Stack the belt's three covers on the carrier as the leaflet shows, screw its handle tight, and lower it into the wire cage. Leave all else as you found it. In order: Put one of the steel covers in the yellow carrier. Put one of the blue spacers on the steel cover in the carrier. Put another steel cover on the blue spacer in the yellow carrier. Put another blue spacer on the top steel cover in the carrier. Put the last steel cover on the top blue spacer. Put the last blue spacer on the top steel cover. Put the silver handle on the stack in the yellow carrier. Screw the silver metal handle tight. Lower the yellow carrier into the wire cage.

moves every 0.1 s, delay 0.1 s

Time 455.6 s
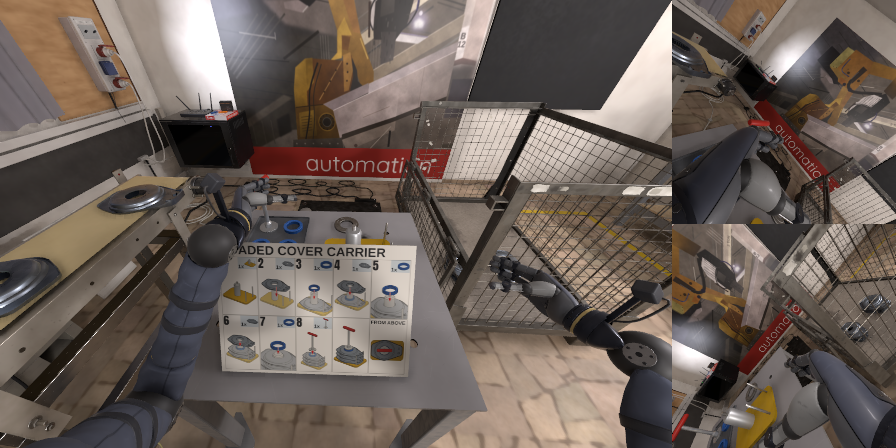C539 R591604333418514555557521579096t515488623i521606624m504606625r487607622l472604602e595629217 L463571370570514570571498429096t515512623i521394624m504394625r487393622l472396602e418626276 E506538

hold
E510505
E535518
E568534
E594547
E603551
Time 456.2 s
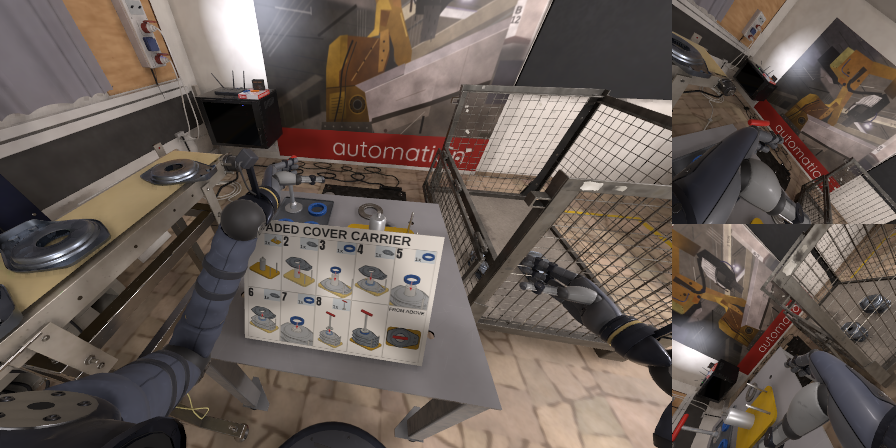C544 R608602316429514569570521569096t515488623i521606624m504606625r487607622l472604602e592627201 L488569375581514557558498418096t515512623i521394624m504394625r487393622l472396602e427624289 E516543

E590545
E560530
hold
hold
hold
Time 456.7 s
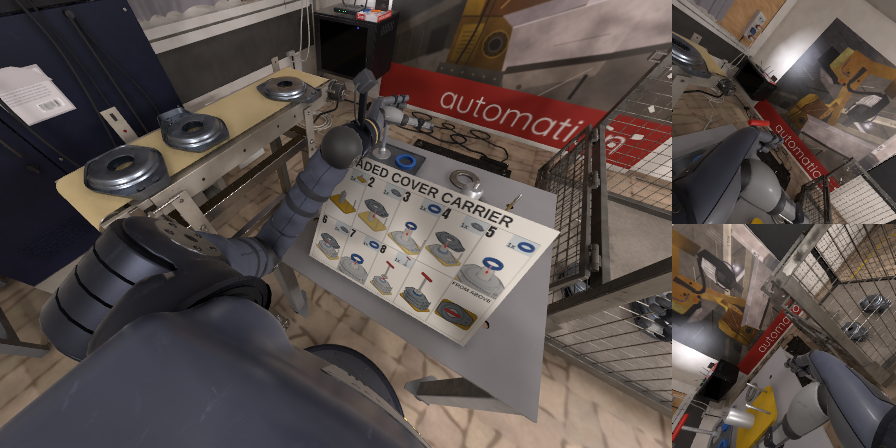C554 R633597272459514590590521538096t515488623i521606624m504606625r487607622l472604602e577622171 L543565371596514523524498403096t515512623i521394624m504394625r487393622l472396602e455620313 E538554

hold
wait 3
R500497500e500497500 L500497500e500497500
R500491500e500491500 L500491500e500491500
R500484500e500484500 L500484500e500484500
R500479500e500480500 L500479500e500480500
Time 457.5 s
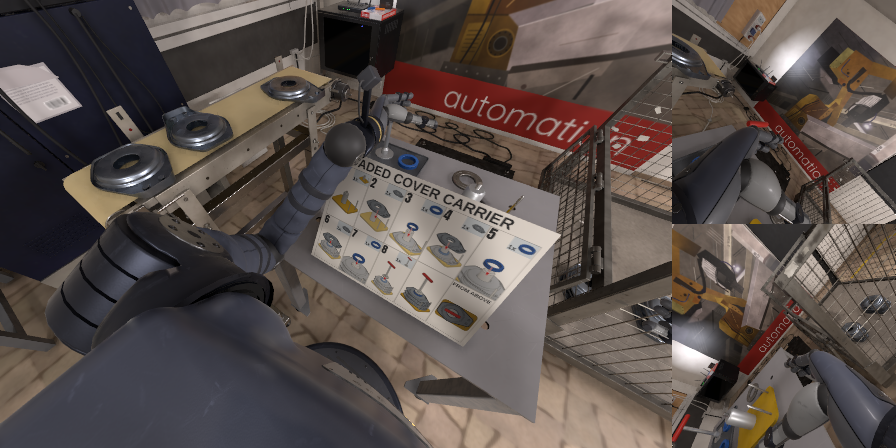C555 R633597271459514590590521537096t515488623i521606624m504606625r487607622l472604602e576623170 L544564370596514523523498403096t515512623i521394624m504394625r487393622l472396602e456621314 E538554

R500474500e502478500 L500474500e502477502
R500473500e503477500 L500473500e503477503
R500476500e501478499 L500476500e501478502
R500479500e500479500 L499479500e499479500
R499480500e499479500 L499480500e499479499
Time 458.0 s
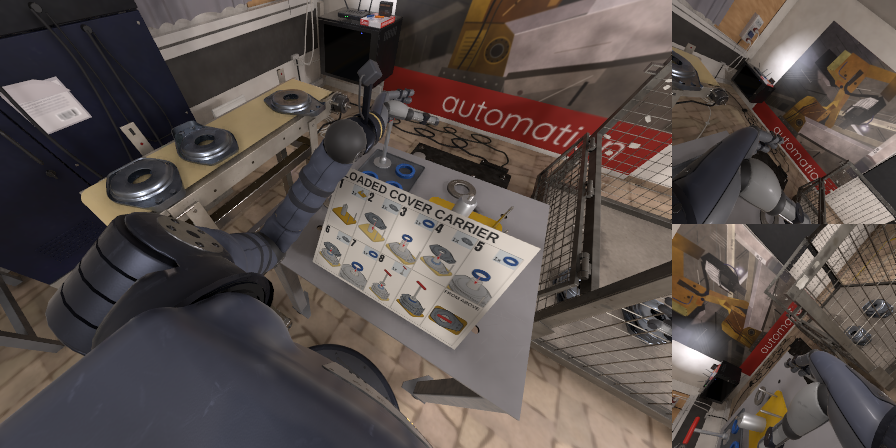C555 R633595271459514590590521537096t515488623i521606624m504606625r487607622l472604602e577623170 L544563370596514523523498403096t515512623i521394624m504394625r487393622l472396602e457620315 E538554

R500480500e499479500 L500480500e499479499
R500478500e500479500 L500478500e500479500
R500479500e500479500 L500479500e500479500
R500479500e500479500 L500479499e500479500
R500479500e500479500 L500479499e500479500
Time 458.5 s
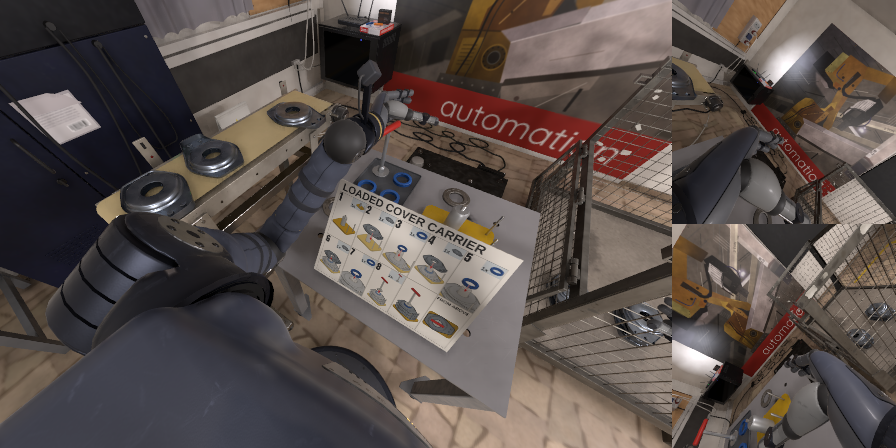C555 R633595271459514590590521537096t515488623i521606624m504606625r487607622l472604602e577622170 L544563370596514523523498403096t515512623i521394624m504394625r487393622l472396602e457619315 E538554

R500479499e500479500 L500479500e500479500
R500481499e499480500 L500481500e499480499
R500486500e497481500 L500486500e497482496
R500492500e497487500 L500492500e497488496
hold
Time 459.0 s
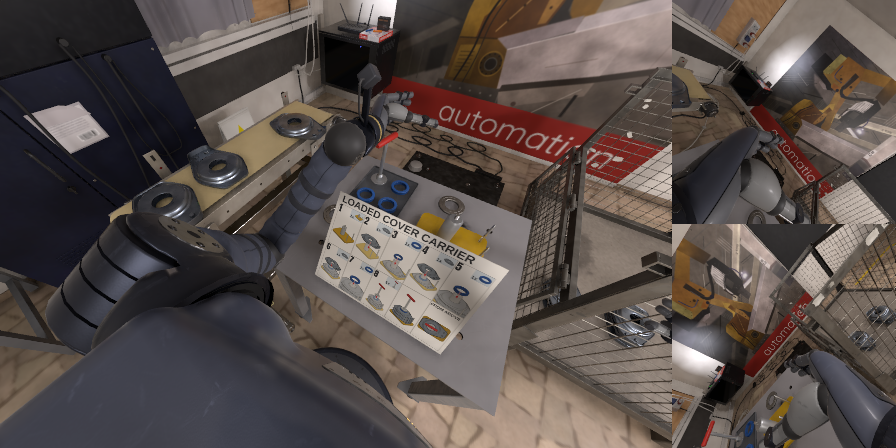C555 R633597271459514590590521537096t515488623i521606624m504606625r487607622l472604602e577623170 L544564370596514523523498403096t515512623i521394624m504394625r487393622l472396602e456620314 E538554

hold
hold
hold
hold
B500500504
B500500515
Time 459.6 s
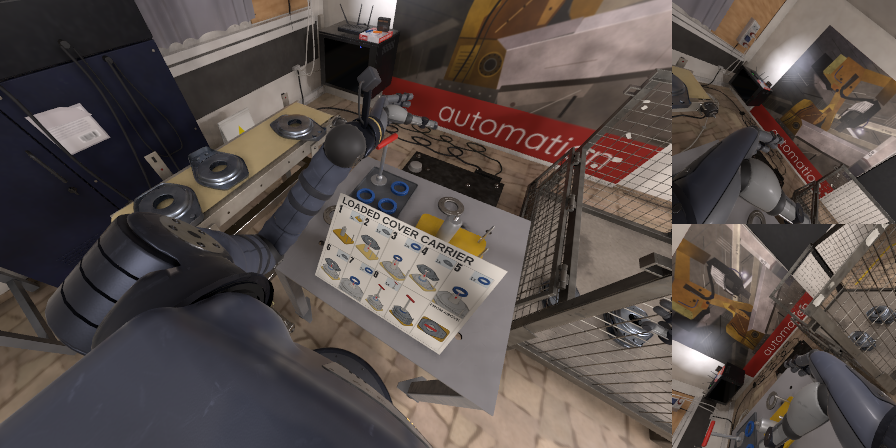C555 R633597271459514590590521537096t515488623i521606624m504606625r487607622l472604602e576622170 L544565370596514523523498403096t515512623i521394624m504394625r487393622l472396602e456620314 E538554

B500500531
R499499502 L498500501 B500500546
R498499503 L497500501 B500500558
L497500501 B500500566
B500500570
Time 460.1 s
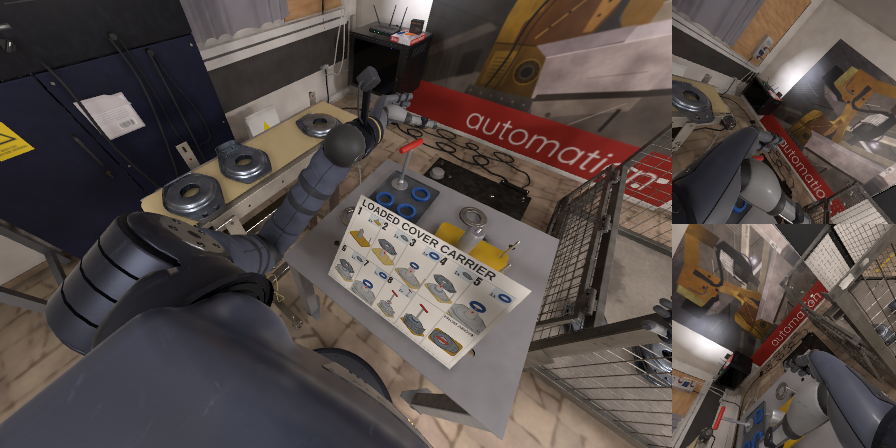C555 R633597271459514590590521538096t515488623i521606624m504606625r487607622l472604602e576622171 L544565370596514523523498403096t515512623i521394624m504394625r487393622l472396602e455620314 E538554

B500500570
B500500566
B500500558
B500500547
B500500533
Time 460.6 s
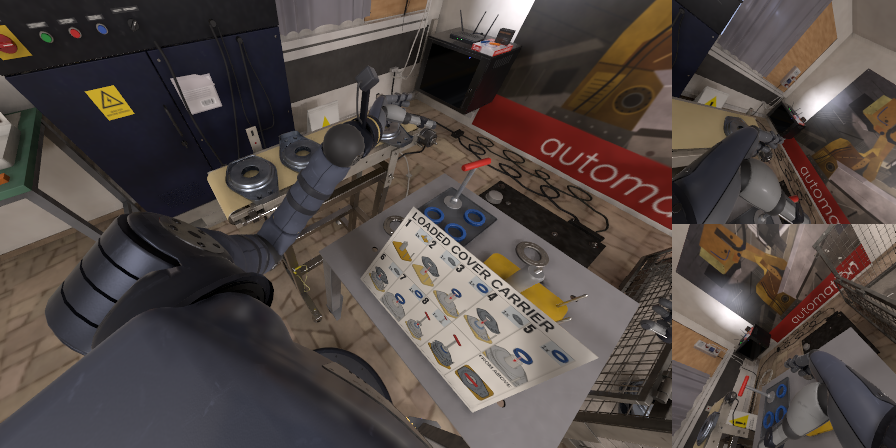C555 R633597271459514590590521538096t515488623i521606624m504606625r487607622l472604602e576622170 L543565370596514523523498403096t515512623i521394624m504394625r487393622l472396602e455620313 E538554

L502499499 B500500518
R501500498
L502500499
hold
L500500500
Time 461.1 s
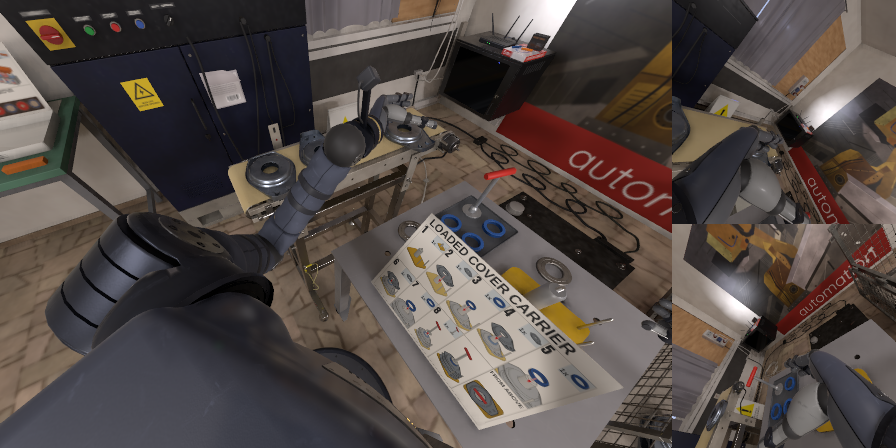C555 R633597271459514590590521537096t515488623i521606624m504606625r487607622l472604602e576622170 L544565370596514523523498403096t515512623i521394624m504394625r487393622l472396602e456620314 E538554

hold
hold
hold
hold
Li501500500r500511501l500502501
Li502500500m501500500r500542494l502524507
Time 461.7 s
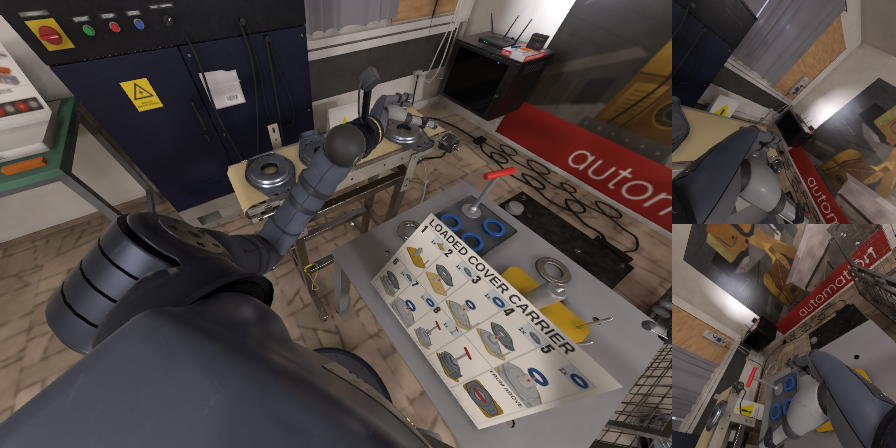C555 R633597271459514590590521537096t515488623i521606624m504606625r487607622l472604602e576622170 L544565370596514523523498403096t515512623i521394624m504394625r487394622l472396602e456620314 E538554

Li502500500m502500500r502563467l506554496
Lr503549448l507560468
Lr502521458l504536455
Ll501510466
Ll500500487
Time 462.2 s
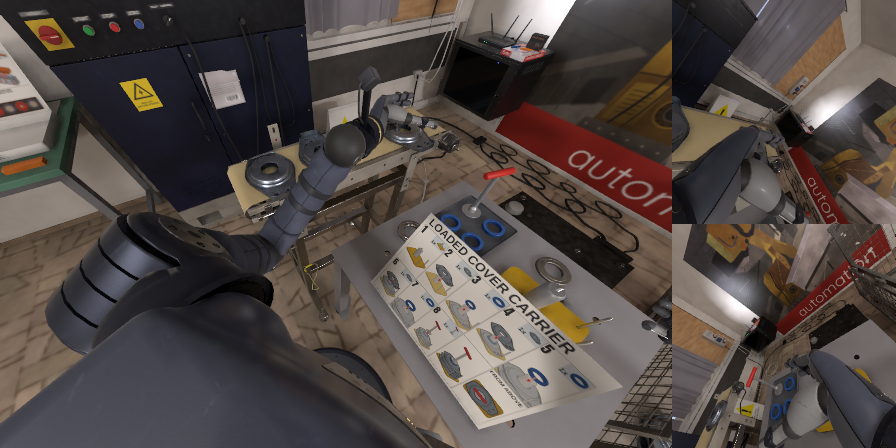C555 R633597271459514590590521537096t515488623i521606624m504606625r487607622l472604602e576622170 L544565370596514523523498403096t515512623i523394624m506394625r490461572l478462569e456620314 E538554

Lr500500498l500499495
Lr500500498l500499497
Ri501500500r500489501l500498501 Lr500500498
Ri502500500m501500500r500458494l502476507 Lr500500498l501500499
Ri502500500m502500500r502437467l506446496
Rm502500500r503451448l507440468 Lr500499499
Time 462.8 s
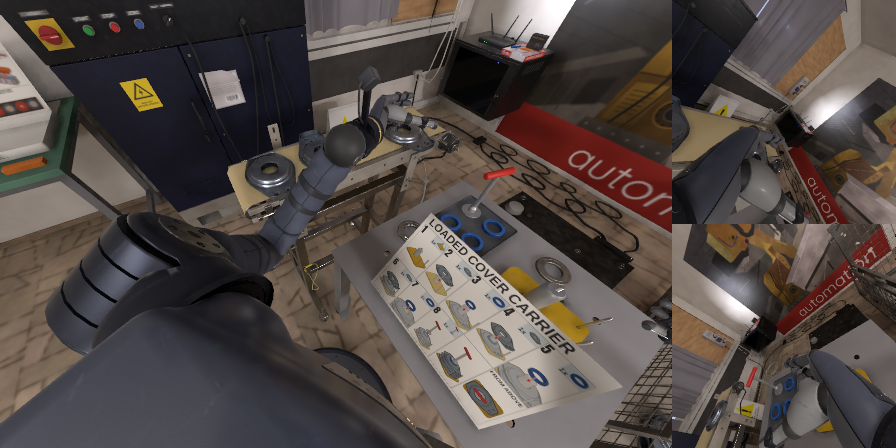C555 R633597271459514590590521537096t515488623i522605624m504606625r487588622l472596606e576622170 L544565370596514523523498403096t515512623i523394624m506394625r490461568l478461560e456620314 E538554

Rl505464455 Lr500499499
Rl501490466
Rl500501485
Rt500501500i500499500m500499500r500500498l500501496 Lt500499500i500501500m500501500
R499497502500499498500r500501496l500501497 L498502502500500502500
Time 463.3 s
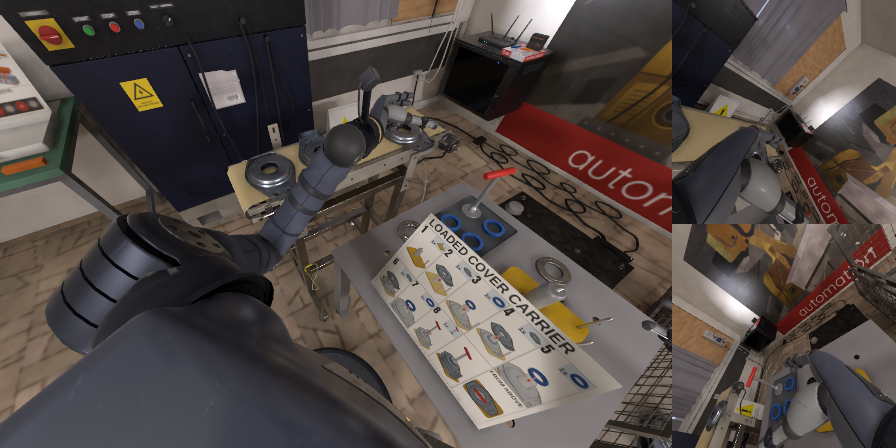C555 R633597271459514590590521537096t515488623i523606624m506606625r490539570l478538562e576622170 L544565370596514523523498403096t515512623i523394624m506394625r490460566l479461560e456620314 E538554

R498492504499498496500i500498501 L495505506500500505500i500502501
R496486507499496492500t500502501m500498500r500500498 L492509511500500508500t500498501m500502500
R494482510498494489500t500503501i501498501m500499500r500500499 L489513515501499512500t500497501i500503501m500501500
R493479513498493487500t500506501 L486517517501500515500t500495501i500502500
R491477514498492485500t500512502i500496501m500496500r500501498l501500499 L484518519501500517500t500488502i500504501m500504500r500500498l500500499
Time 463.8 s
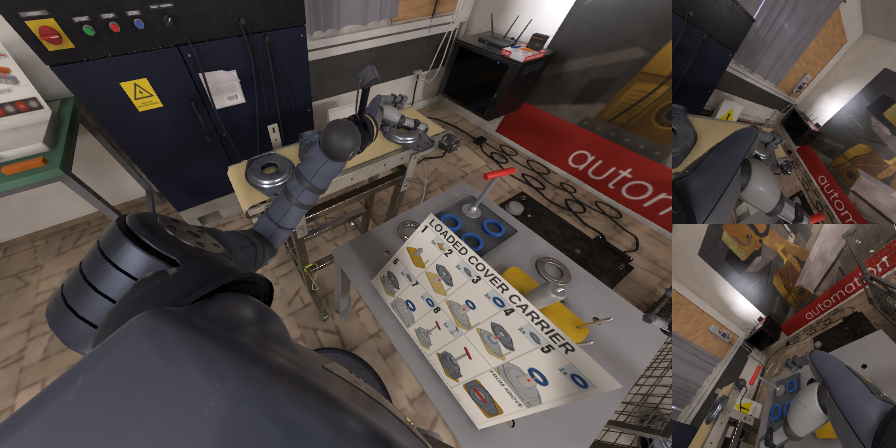C555 R631592274456520588590511542096t515490624i523603625m506604625r490540567l478539559e581621171 L541569375594525523524501403096t515510624i523397625m506396625r490460566l479461560e451617317 E538554

R489478513497492484500t500504500i500497500r500501500l501500500 L482518520501501518500t500495500i501503500r500500499l500499500
R489480512497492484500i500497500m500495500 L481518519500502518500i501505500m500505500l500499500e474481515
R489482511497491484500t500500499i500497499m500495500r500500501l500500501 L480517518500502518500t500499499m500505500r500500501l500500501e475480514
R488484510497491484500t500502500i500496500m500495500 L479516517500503518500t500497500i500503500m500506500e477480512
R488487509496492484500t500505500i500496500m500495500 L479516517500504518500t500495500i500504500m500505500e478480511
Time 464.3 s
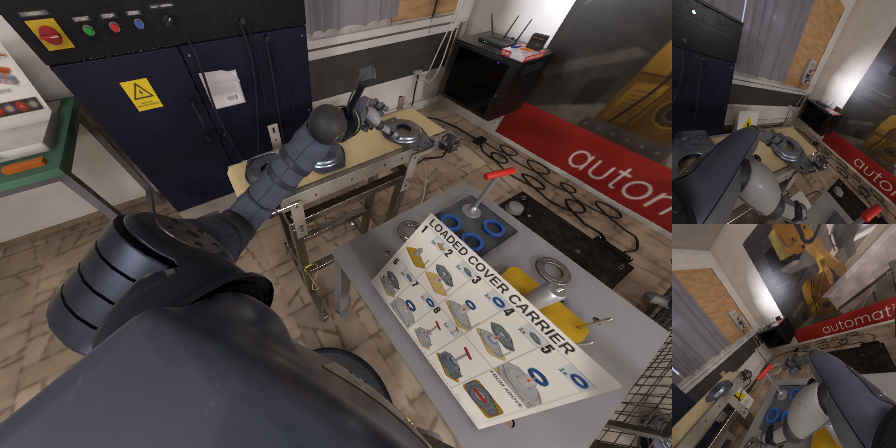C555 R626583280452536580584491554086t515497624i524598626m506599625r490541566l479539559e593614174 L532579384583551522520509402085t515502624i524404626m506401625r490460565l479460559e439608324 E538554

R489489508496492484500t500505500i500495500m500495500 L479515516500504518500t500495500i500505500m501506500
R489490507496492484500t500505500m500495500 L479514515501505517500t500495500m501505500
R490492506496492485500t500504500i500496500m500495500 L479513515500506517500t500495500i500505500m500506500
R491494504496492485500t500505500i500496500m500495500 L478512515500507517500t500495500i500510500m500506500
R492496503496491484500t500505500i500495500m500495500 L478511515500507517500t500495500i500510500m500506500
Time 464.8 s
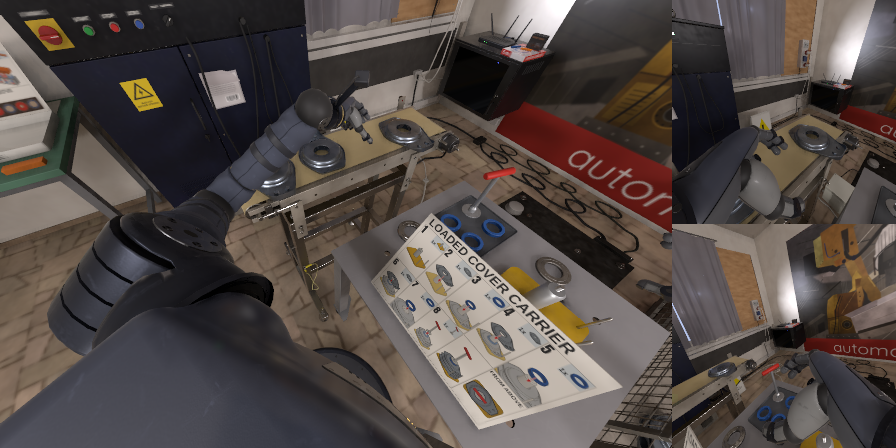C555 R620577284455558568567471569071t515504624i524591626m506590625r490540566l479539560e602607177 L519589393562577516507515401069t515494624i524410626m507411625r490460566l478461560e428598330 E538554

R493497503495491484500t500504500i500496500m500495500 L478512515500507517500t500489500i500511500m500511500
R495498502495492484500t500504500i500495500m500495500 L478512516500507517500t500489500i499503500m500505500r500500499l500500499
R495499501496492485500t500504500i500495500m500495500 L477512517501507517500t501478497i499508499m500511498r500500497l501500497
R495499501496492485500t500504500i500495500m500495500 L476513518501507516500t500497500i500507500m500506500r500499500l501500500
R496500501496491484500t500504500i500495500m500495500 L474514520501506516500t500495501i501512500m500511501r500500501
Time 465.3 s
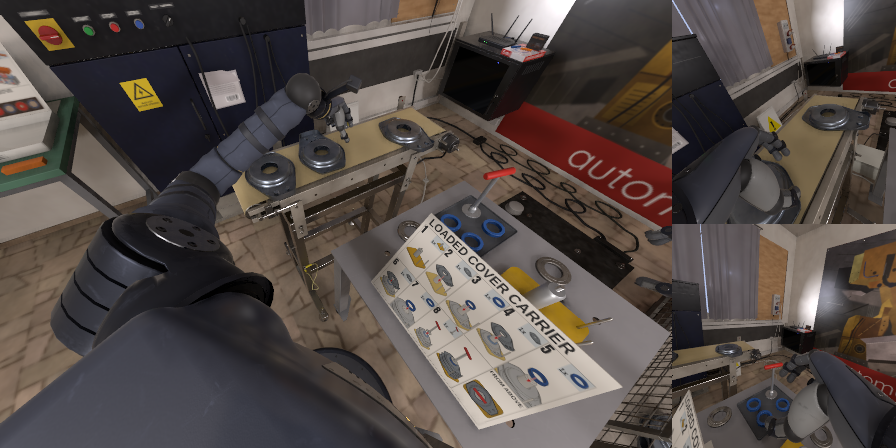C555 R617576285465576555545461581056t515511624i524583626m506582625r490540566l479539560e609600178 L506596402536593510488515402040t515478624i523424625m506423625r490460565l479461559e423589333 E538554

R497500501496491484500t500505500i500494500m500495500 L472516523502505517500t499495501i500511500m500510501l500500501
R497500501496491485500i500495500m500495500 L473517523502503516500t500490500i500512500m500512500
R497500501497490485500t500504500i500495500m500495500 L475517520502501513500i500506500m500506500
R497500502497489486500t500509500i500495500m500495500 L480513516502501509500i500506500m500506500
R497500502497489486500t500505500i500495500m500495500 L485509512502500506500t500497500m500505500
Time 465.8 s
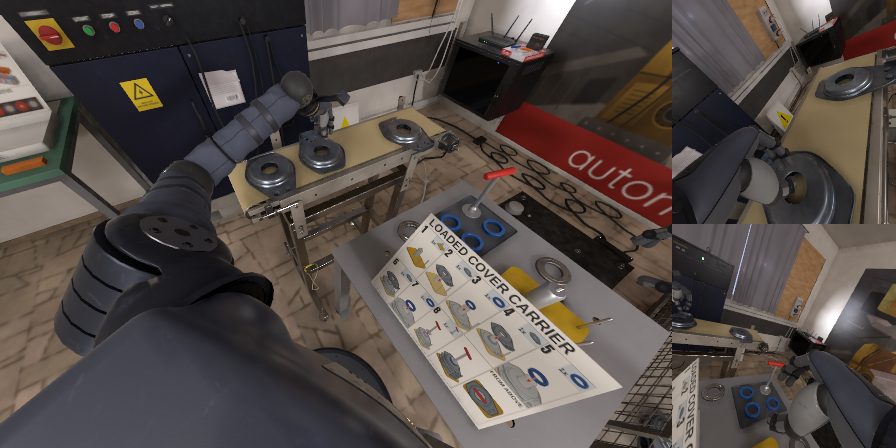C555 R615577285481587545518458589042t515517624i524575626m506574625r490540566l479539560e613594180 L491605413509599510477512403013t515468624i524440626m506439626r490460566l479461559e421584335 E538554

R497500502497490487500t500504500i500495500m500495500 L491505507501500504500t500496500
R497500502498491489500t500504500i500494500m500495500 Lt500496500
R498499502499493491500m501496500 Lt500494498i499504498m500504498r500500499
R498499502499495494500t500504500 L500500499t499500500i500501500m500501500r500499500
R498500501499497497500t500508498i500495499m500496499r500500499l500500499 Lt499500500i500499500r500500501
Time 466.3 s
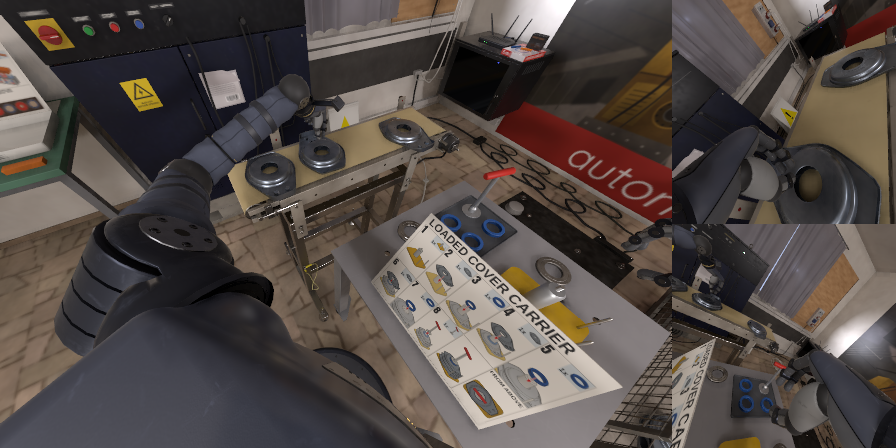C555 R614577286494592538493462592026t515525625i524566626m506566625r490540566l479539560e616590183 L486608417503599512475512404002t515462624i523445625m506444625r490460566l479461559e421583335 E538554

Rt500501500i500499500m500499500l500499500 Lt500501501r500500501
Rt499500500i500501500l500499500
Rt500498501l500500501 L500500500
Rm500501500l500501500
Rr500500501 L501505500
L501513501
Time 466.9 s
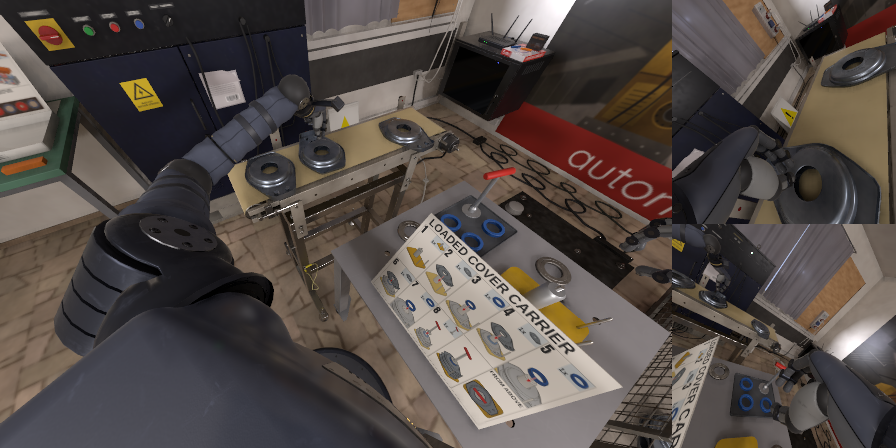C555 R614577287495593537489463592021t515528624i524565625m507565625r490540566l479539560e617590184 L486608417503599512476512404003t515462624i523444625m506445625r490460566l479461559e421583335 E538554

L501520501500499500500
L501523501
L501524501
L500523501
L505517502
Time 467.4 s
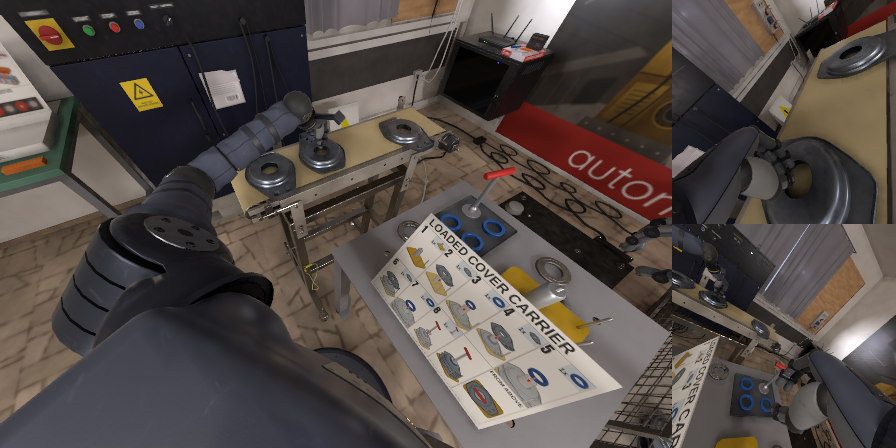C555 R614577287495593537489463592022t515528625i524565625m507565625r490540566l478539560e617590184 L487618417503599512476512404003t515462624i523444625m506445625r490460566l479461559e421587333 E538554

L513510504501501500500
L520507507m500496501
L527506510499502500500m500494502
L532506513499502500500i503491504m500492503
L536506512499502500500i503488505m501491504
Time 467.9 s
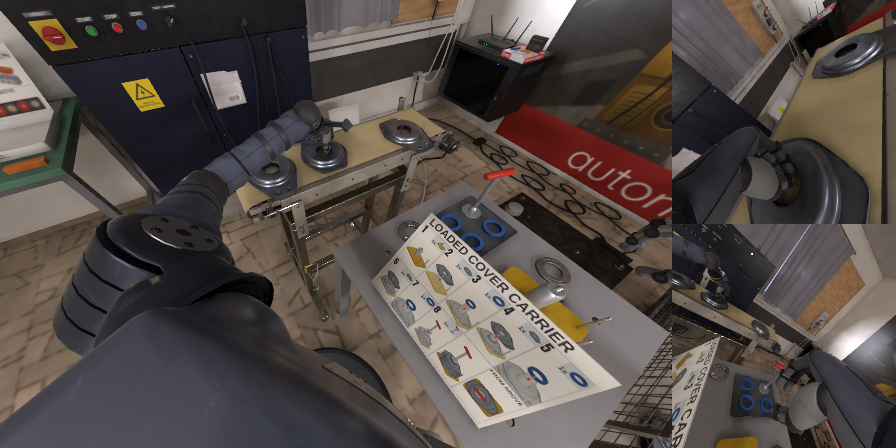C554 R614577287495593537489462592022t515528625i524565625m507565625r490540566l478539560e618590185 L493622421503599513475513404000t515463625i521453622m506450622r490460566l479461559e429591336 E538554

R504502502 L540507511499502500500i504486506m501490505
L542507511499502500500i504485505m501489505
L543507512i504484505m501489505
L543507513i505484504m501489505
L534506510i505484504
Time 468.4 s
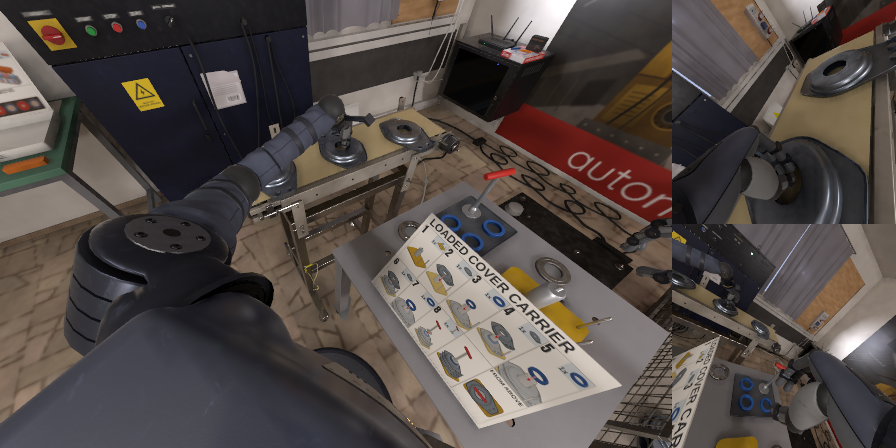C555 R615577287495593537489462592022t515528625i524565625m507565625r490540566l478539560e618590185 L510622426503599512474513404000t515462625i523449624m506447624r490460566l479461559e447591340 E538554

R501501503 L519506505i504485503m501490504
L508498502
L504487501i503488502m500494502e499492504
R501501502 L503475501m500498500
L501467500i502495501m499504498
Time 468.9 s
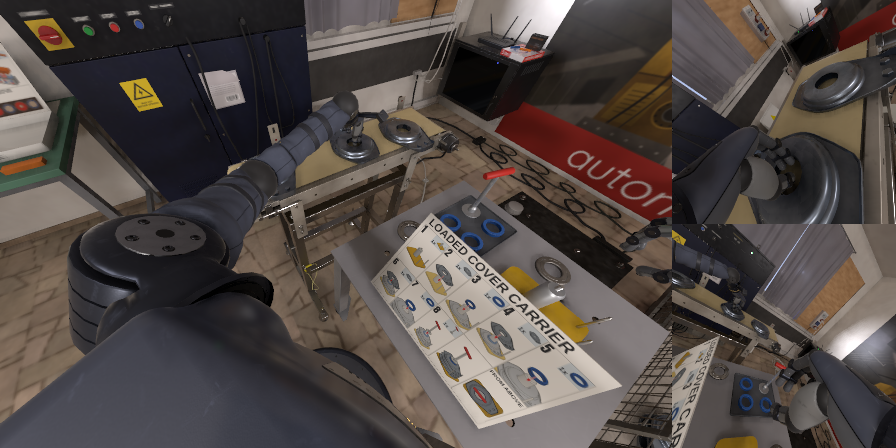C555 R614577287495593537489462592022t515528625i524565625m507565625r490540566l478539560e617590185 L517621428503599512473512404009t515462624i525439627m507438628r490460566l479461559e454589342 E538554

R500500499 L499470499i499506499m499507497
R499499500 L498477500t500501500i497510498
L497487499500502500500i497509498
L495496496500505500500t500502500i498504499m500500499
R500501500 L492500491499509501500m500499500
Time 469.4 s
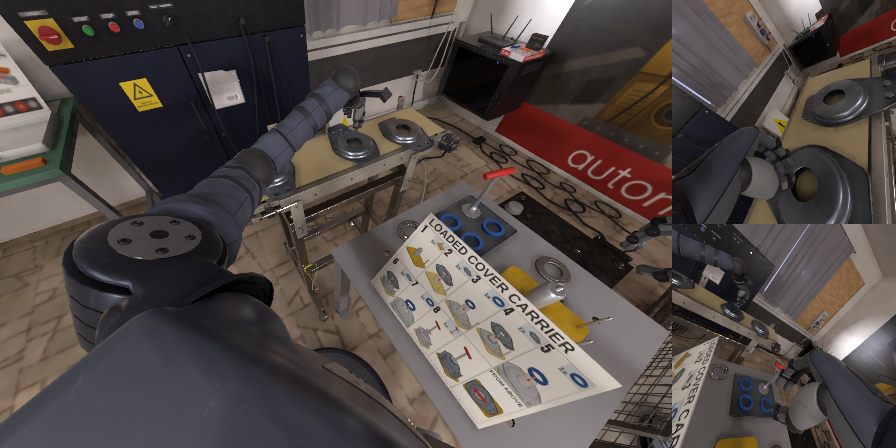C555 R614577287495593537489462592022t515528625i524565625m507565625r490540566l478539560e617590185 L517607428503599512472512405005t515463624i524442626m506443625r490460566l479461559e453584344 E538554

L490500488498513502500
L487499486498516502500t500501500i500499499m500498500
R500500499 L486501483498518502500m500499500
L485501483497518502500t500502500i500497500m500498500
L484501483497518503500i500498500m500499500
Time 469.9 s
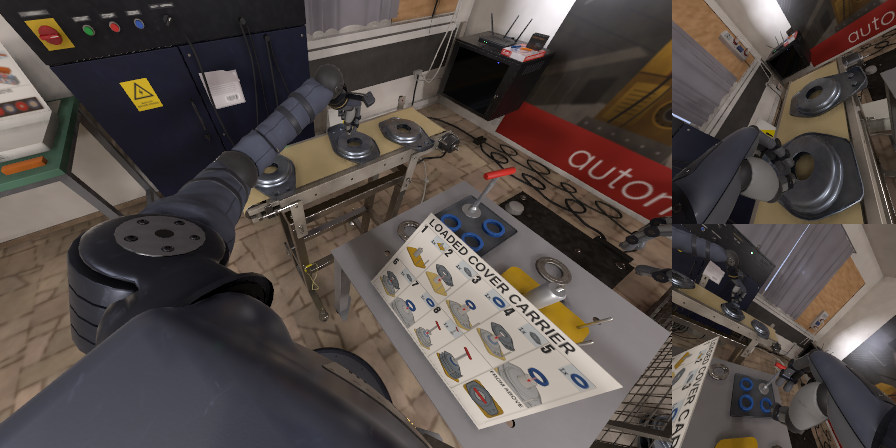C555 R614577287495593537489463592022t515528625i524565625m507565625r490540566l478539560e617590184 L511607421502600509449509414008t515464624i523442625m506441625r490460566l479461559e442584342 E538554

L484500483497519503500t500503500i500497500m500497500
L484500482497519502500t500501500i500499500m500499500
L484500482497519502500t500503500i500497500m500497500
L484500483498519502500t500501500i500499500m500499500
L484501483498519503500t500503500i500497500m500497500
